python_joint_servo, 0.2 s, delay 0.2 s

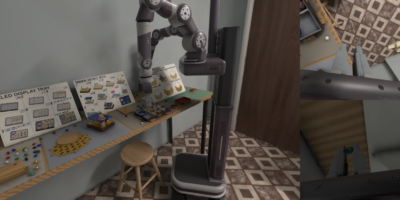R joints 16 54 34 71 0 20 -67, 465 -308 74, 1 0 -100, -77 64 -1, 16. L joints 35 35 21 120 1 5 -18, 305 360 174, -1 -1 -100, -31 95 0, 17. Torso joints 901. Base. Camera 97 1113 497, 24 -90 -36, -97 -22 -7
right.servo_j([0.287, 0.947, 0.588, 1.241, 0.002, 0.354, -1.163])
right.gripper.move(0.016)
left.servo_j([0.615, 0.615, 0.359, 2.088, 0.014, 0.089, -0.318])
left.gripper.move(0.017)
torso.move(0.901)
base.move(0.000, 0.000, 0.000)

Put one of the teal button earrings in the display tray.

right.servo_j([0.292, 0.708, 0.551, 1.378, 0.007, 0.504, -1.069])
right.gripper.move(0.008)
